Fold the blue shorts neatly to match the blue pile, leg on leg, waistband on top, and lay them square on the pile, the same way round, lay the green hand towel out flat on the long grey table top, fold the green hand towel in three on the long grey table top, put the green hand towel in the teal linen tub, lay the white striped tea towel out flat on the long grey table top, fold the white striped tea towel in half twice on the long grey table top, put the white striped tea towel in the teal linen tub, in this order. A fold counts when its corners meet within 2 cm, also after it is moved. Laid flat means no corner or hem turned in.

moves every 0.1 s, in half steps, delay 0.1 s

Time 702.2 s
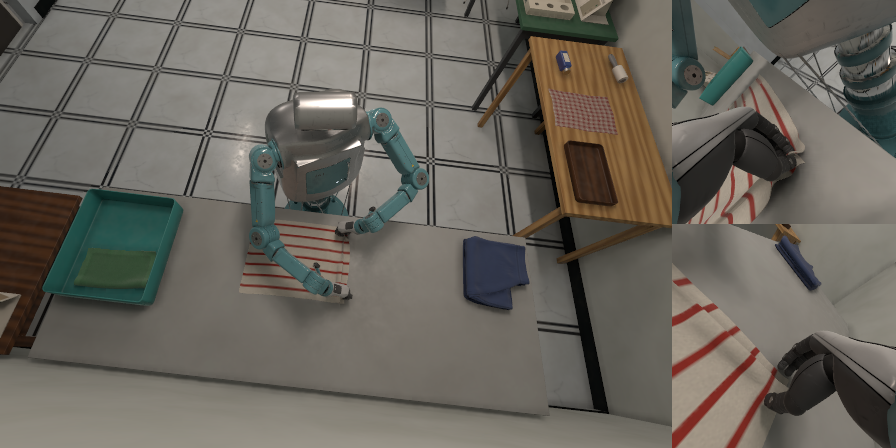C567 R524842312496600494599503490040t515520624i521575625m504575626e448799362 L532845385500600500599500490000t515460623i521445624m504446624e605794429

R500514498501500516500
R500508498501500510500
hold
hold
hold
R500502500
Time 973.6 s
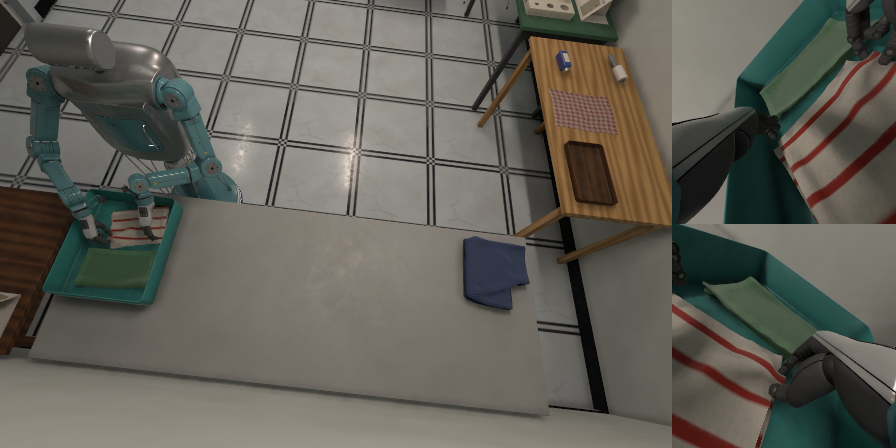C567 R270843374521598501505500400006t516534624i516565625m507543573e211793454 L321836387505600505499495600000t531406588i519387620m504394625e380803445

L469486469502512524500t489603535i502507501
L469488467502512522500t485605534i502505500
L469488467502510522500t488606534i502503500
L471490466504510522500t489602535i501501499
L471490466504510520500t486605535i501499499
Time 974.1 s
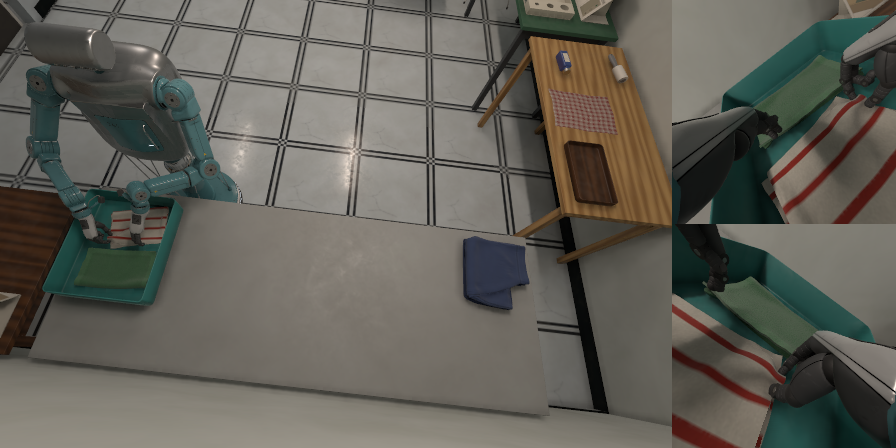C567 R270843374521598501505500400006t516533624i516565625m507543573e211793454 L311831378483598509512493599000t531406588i520395620m504394625e378801441

L469492467502508520500t488605534i501502500
L469492465502508520500t489602535i501499500
L471496466504508518500t487605535i501502501
L473496468503506516500t488605534i501499500e494484474
L480500474501504514500t490602535i501502501e502482474
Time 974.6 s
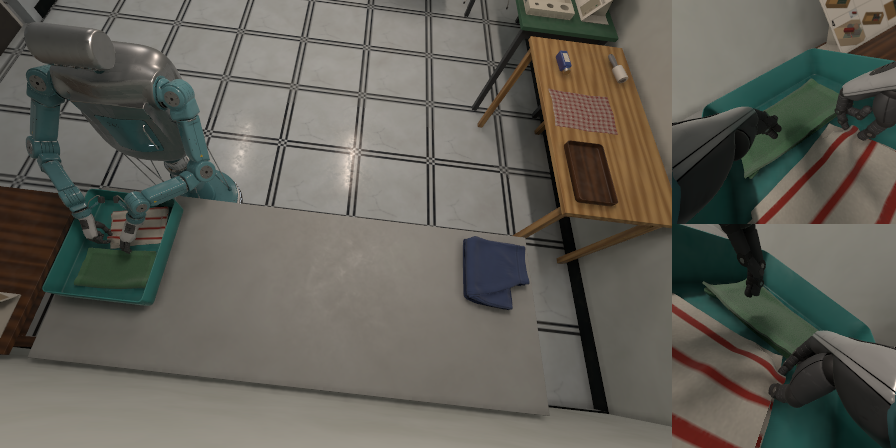C567 R270843374521598501505500400006t516533624i516565625m507543573e211793454 L302829369467593515522492597000t530405588i520393619m504394625e374799436

L486500479501504510500t487605535i501500500e504484480
L491500487t488605534i501503501e501488488
Lt489602535i501500500
L498500500500500502500t486605535i501502501
Lt488605534i501500500
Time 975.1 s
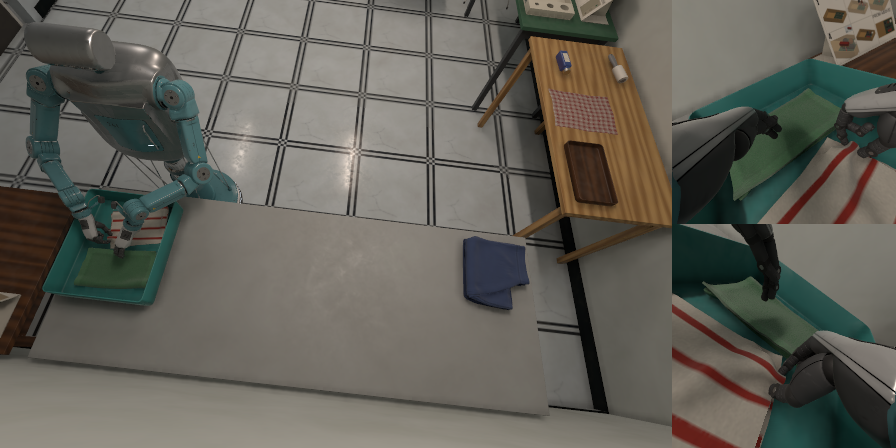C567 R270843374521598501505500400006t516533624i516565625m507543573e211793454 L298829364461591517525493597000t530405588i520393619m504394625e374795431

L500500500t489602535i501502501
Lt486605535i501500500
Lt488605534i501503501
Lt489602535i501500500
Lt486605535i501502501
Lt488606534i501500500
Lt489602535i501503501
Lt486605534i501500500
Lt488606534i501502501
Lt489602535i501500500
Lt486605534i500503501
Lt488606534i501500501
Lt489602535i501503502
Lt486606535i501501501
Lt488606534i500504501
Lt490602535i500502501
Lt487605535i501504501
Lt488606534i501501501
Lt489602535i501503501
Lt486605534i500501500
Lt488606534i500504501
Lt489602535i501501501
Lt486605534i501503501
Lt488606534i501501501
Lt489602535i500504501
Lt486605534i500501500
Lt488606534i500504501
Lt489602535i501501501
Lt486605534i501503501
Lt488606534i501501501
Lt489602535i500503501
Lt486605534i500501500
Lt488606534i500503501
Lt489602535i501501501
Lt486605534i501503501
Lt488606534i501501501
Lt489602535i500503501
Lt486605535i500501501
Lt488606534i500504501
Lt489602535i501502501
Lt486605534i500504501
Lt488606534i501502501
Lt489602535i500503501
Lt486605534i501501500
Lt488606534i500503501
Lt489602535i501501501
Lt486605534i500503501
Lt488606534i501501501
Lt489602535i500504501
Lt486605535i500502501
Lt488606534i500504501
Lt489602535i501501501
Lt486605534i501503501
Lt488606534i501501501
Lt489602535i500504501
Lt486605534i500502500
Lt488606534i500504501
Lt489602535i501501501
Lt486605534i500502501
Lt488606534i500501501
Lt489602535i500503501
Lt486605535i501502501
Lt488606534i501504501
Lt489602535i501502501
Lt486605534i500503501
Lt488606534i500501501
Lt489602535i500503501
Lt486605534i500502500
Lt488606534i500504501
Lt489602535i501501501
Lt486605534i501502501
Lt488606534i501501501
Lt489602535i500504501
Lt486605535i500502501
Lt488606534i500504501
Lt489602535i500501501
Lt486605535i500503501
Lt488606534i501501501
Lt489602535i501504501
Lt486605535i501502501
R500500500 Lt488606534i500504501
R500496500 Lt489602535i500501501
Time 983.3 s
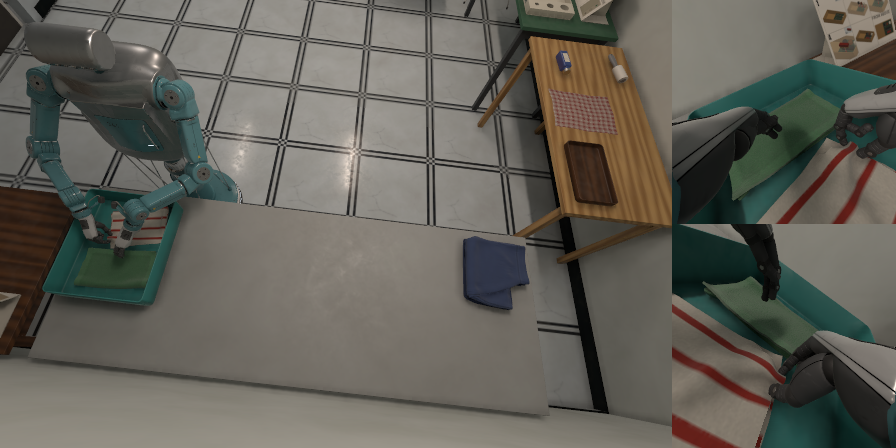C567 R270843374521598501505500400006t516533624i516565625m507543573e211793454 L298829364460590517525493597000t531406588i521393620m504394625e374795432

R500492500 Lt486605534i500503501
R500486500t500498500 Lt488606534i501502501
R498482498 Lt489602535i500504501
R496478498500500498500t500494500i499502501m499500502 Lt486605534i500502500
R494478501502500496500t500495500 Lt488606534i500503501
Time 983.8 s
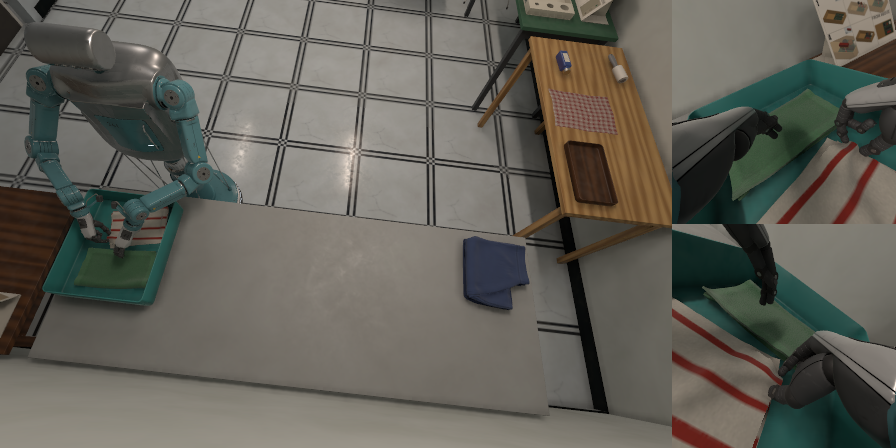C567 R269841374521598501505500400008t515531624i516565625m507543573e211792454 L298829364460590517525493597000t530405588i520393620m504394625e374795432

R492480501506500495500 Lt489602535i501501501
R488480499506500495500 Lt486605534i501502501
R486482499505500493500 Lt488606534i501501501
R486486501505500493500 Lt489602535i500504501
R490492501506500495500 Lt486605534i500502500
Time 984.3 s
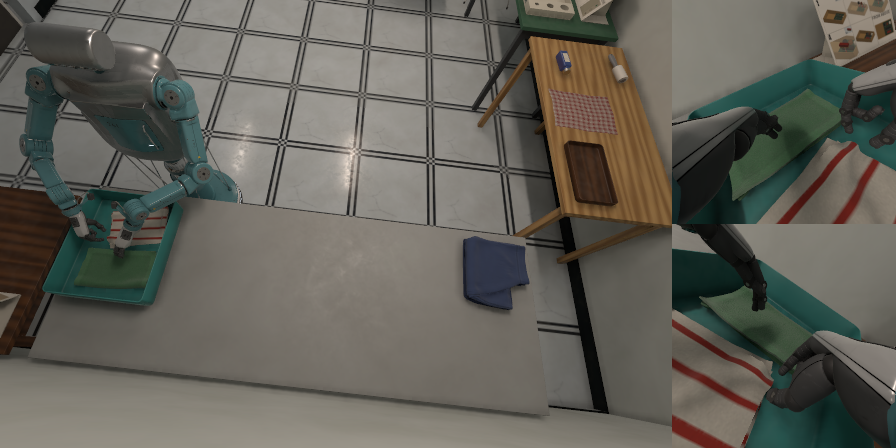C567 R267836374525597505505504400014t515526624i515568626m506543574e208790454 L298829364460590517525493597000t531406588i521392620m504394625e374795432

R492494499504500498500 Lt488606534i500504501
Lt489602535i500501501
Lt486605534i500502501
Lt488606534i501501501
Lt489602535i501503501
Lt486605535i501501501
Lt488606534i500504501
Lt489602535i500502501
Lt486605534i500504501
Lt488606534i500501501
Lt489602535i500503501
Lt486605535i501502501
Lt488606534i501504501
Lt489602535i501502501
Lt486605534i500503501
Lt488606534i500501501
Lt489602535i500503501
Lt486605534i500502500
Lt488606534i500504501
Lt489602535i501501501
Lt486605534i500502501
Lt488606534i501501501
Lt489602535i500504501
Lt486605535i500502501
Lt488606534i500504501
Lt489602535i501501501
Lt486605535i500503501
Lt488606534i501501501
Lt489602535i500504501
Lt486605534i500502501
Lt488606534i500504501
Lt489602535i501502501
Lt486605534i500503501
Lt488606534i501501501
Lt489602535i500503501
Lt486605534i500502501
Lt488606534i500504501
Lt489602535i501502501
Lt486605534i500504501
Lt488606534i501501501
Lt489602535i500503501
Lt486605534i500501500
Lt488606534i500504501
Lt489602535i501501501
Lt486605534i500503501
Lt488606534i501501501
Lt489602535i500504501
Lt486605534i500502500
Lt488606534i500504501
Lt489602535i501501501
Lt486605535i501502502
Lt488606534i501501501
Lt489602535i500504501
Lt486605534i500503500
Lt488606534i500504501
Lt489602535i500501501
Lt486605534i500502501
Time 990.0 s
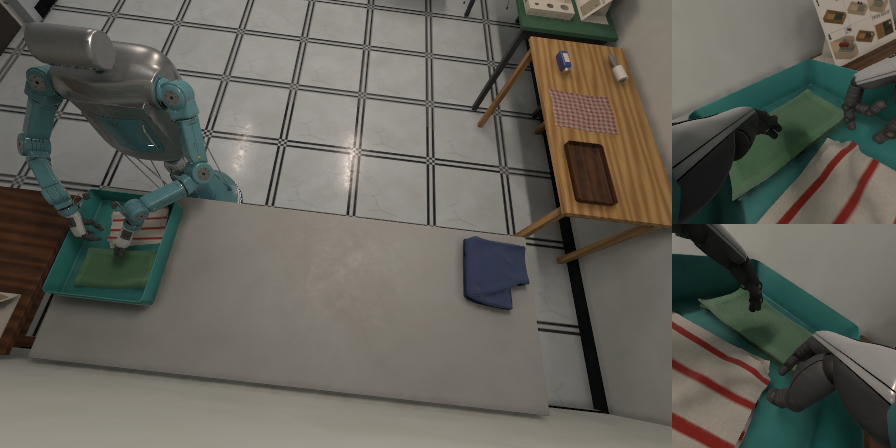C567 R265834374527596507505506400014t515526624i515568626m506543574e206789453 L298829364460590517525493597000t530405588i520393620m504394625e374795432

Lt488606534i501501501
Lt489602535i501503501
Lt486605534i500502500
Lt488606534i500504501
Lt489602535i500501501
Lt486605534i500502501
Lt488606534i501501501
Lt489602535i500504501
Lt486605534i500502501
Lt488606534i500504501
Lt489602535i501501501
Lt486605535i501503501
Lt488606534i501501501
Lt489602535i500504501
Lt486605535i500502501
Lt488606534i500504501
Lt489602535i500501501
Lt486605534i500503501
Lt488606534i501502501
Lt489602535i501504501
Lt486605534i501502501
Lt488606534i500503501
Lt489602535i500501501
Lt486605534i500503501
Lt488606534i500502501
Lt489602535i500504501
Lt486605534i500502500
Lt488606534i501504501
Lt489602535i501501501
Lt486605534i500502501
Lt488606534i500501501
Lt489602535i500503501
Lt486605535i501502501
Lt488606534i500504501
Lt489603535i500502501
Lt486606534i500503501
Lt488606534i501501501
Lt490603535i501503501
Lt487605535i501502501
Lt488606534i500504501
Lt489603535i500502501
Lt486606535i500503502
Lt488606534i500501501
Lt490603535i500504501
Lt487605534i501503501
Lt488606534i501504501
Lt489602535i500502501
Lt486605534i500503501
Lt488606534i500502500
Lt489602535i500504501
Lt486605534i500501500
Lt488606534i500502501
Lt489602535i501500500
Lt486605534i501503501
Lt488606534i501501501
Lt489603535i500503501
Lt486605534i500501500
Lt488606534i500503501
Lt489603535i500500501
Lt486605534i500502501
Lt488606534i500501501
Lt489603535i500504501
Lt486605535i500502501
Lt488606534i500504502
Lt489603535i501502501
Lt486606534i501504501
Lt488606534i501503501
Lt490603535i500503501
Lt487605534i500501501
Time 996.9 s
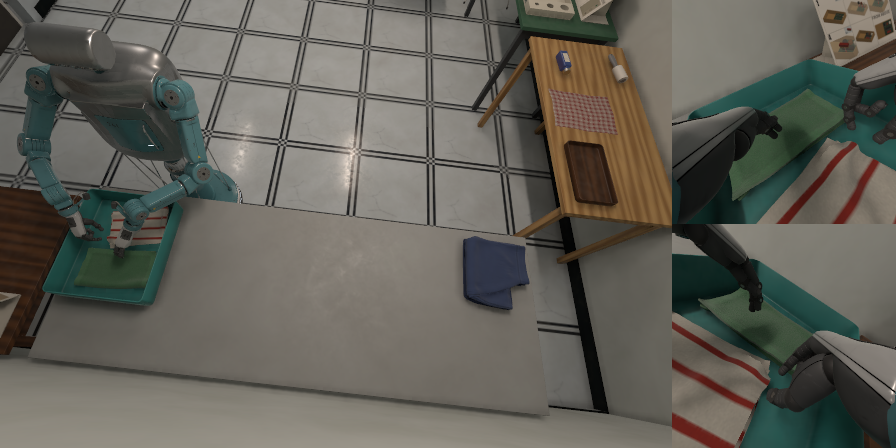C567 R265834374527596507505506400014t515526624i515568626m506543574e206789453 L298829364460590517525493597000t530405588i520393620m504394625e374795432

Lt488606534i500503501
Lt489603535i500502501
Lt486605534i500504501
Lt488606534i501502501
Lt489603535i500503501
Lt486605534i500501501
Lt488606534i500503501
Lt489603535i501502501
Lt486605534i500504501
Lt488606534i500502501
Lt489603535i500504501
Lt486605534i500502501
Lt488606534i500503501
Lt489603535i501501501
Lt486605534i500503501
Lt488606534i501502501
Lt489603535i500504501
Lt486605534i500502500
Lt488606534i500503501
Lt489603535i501501501
Lt486605534i500503501
Lt488606534i500501501
Lt489603535i500503501
Lt486605534i501501501
Lt488606534i500504501
Lt489603535i500502501
Lt486605534i500504501
Lt488606534i501502501
Lt489603535i501503501
Lt486605534i500501501
Lt488606534i500503501
Lt489603535i500502501
Lt486605534i500504501
Lt488606534i500502501
Lt489603535i500503501
Lt486605534i501501501
Lt488606534i501504501
Lt489603535i500502501
Lt486605534i500504501
Lt488606534i500501501
Lt489603535i500503501
Lt486605534i500502501
Lt488606534i500504501
Lt489603535i501502501
Lt486605534i500503501
Lt488606534i501501501
Lt489603535i500503501
Lt486605534i500502501
Lt488606534i500504501
Lt489603535i500502501
Lt486605534i500504501
Lt488606534i501502501
Lt489603535i501503501
Lt486605534i501501500
Lt488606534i500503501
Lt489603535i500501501
Lt486605534i500503501
Lt488606534i500501501
Lt489603535i500504501
Rt500499500i500501500 Lt486605534i500502501
Rt500493501i500509501m500501506 Lt488606534i500504501
Rt500482502i501520502m499508527 Lt489603535i501501501
Rt500470500i504529500m498533546 Lt486605534i500503501
Rt500470498m498557542 Lt488606534i501501501
Rt500479497i505518496m499554522 Lt489603535i500504501
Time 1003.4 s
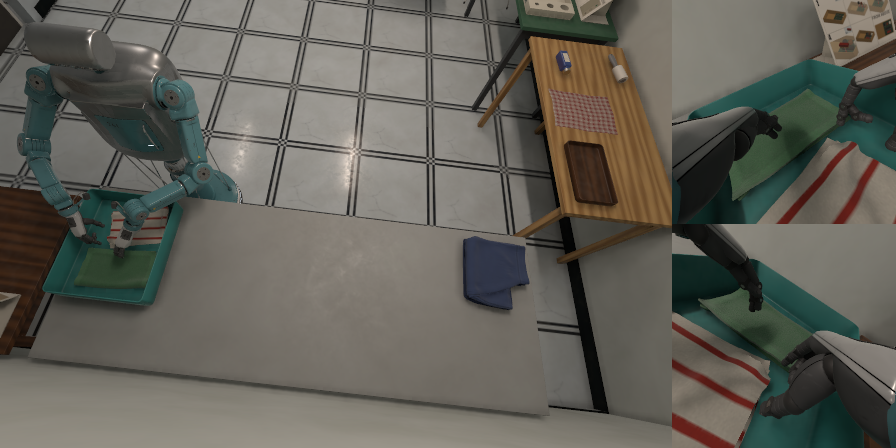C567 R265834374527596507505506400059t515504626i517593627m504561614e206789453 L298829364460590517525493597000t531406588i520392620m504394625e374795432

Lt486605535i500502501
Rt500496499m500512499 Lt488606534i500504502
Lt489603535i500501501
Lt486605534i500504501
Lt488606534i501503501
Lt489603535i500504501
Lt486605534i500502500
Lt488606534i500503501
Lt489603535i501501501
Lt486605534i501502501
